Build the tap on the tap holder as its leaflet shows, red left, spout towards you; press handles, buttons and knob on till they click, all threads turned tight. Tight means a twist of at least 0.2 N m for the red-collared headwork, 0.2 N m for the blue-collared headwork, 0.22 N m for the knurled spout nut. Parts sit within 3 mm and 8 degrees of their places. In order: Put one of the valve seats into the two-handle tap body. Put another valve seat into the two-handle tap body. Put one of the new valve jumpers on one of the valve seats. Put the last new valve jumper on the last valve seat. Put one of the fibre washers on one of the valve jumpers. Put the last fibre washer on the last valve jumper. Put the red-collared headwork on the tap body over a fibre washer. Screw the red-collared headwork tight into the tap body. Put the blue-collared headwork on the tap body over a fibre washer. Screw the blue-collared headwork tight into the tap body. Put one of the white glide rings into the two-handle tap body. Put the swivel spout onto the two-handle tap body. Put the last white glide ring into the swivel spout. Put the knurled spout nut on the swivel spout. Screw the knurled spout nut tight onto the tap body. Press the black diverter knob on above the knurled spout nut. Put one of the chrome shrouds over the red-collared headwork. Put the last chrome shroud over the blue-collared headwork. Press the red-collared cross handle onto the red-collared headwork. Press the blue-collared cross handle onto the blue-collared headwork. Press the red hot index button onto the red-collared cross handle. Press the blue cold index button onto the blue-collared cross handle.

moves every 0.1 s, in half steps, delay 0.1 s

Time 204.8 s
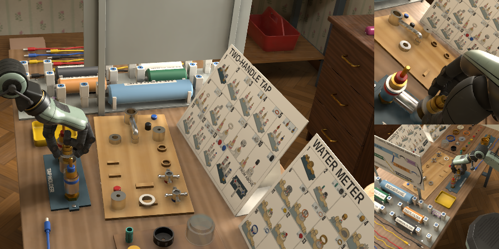C533 R442708526500600500593500537031t520529649i531580650m508579650r487551569e337670482

R499510502
R500510500
R502512501
R502510501
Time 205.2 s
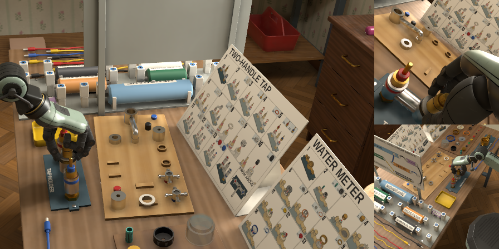C533 R442711526500600500593500537031t520529649i531580650m508579650r487551569e336670481

R499506502
R499506502
hold
hold
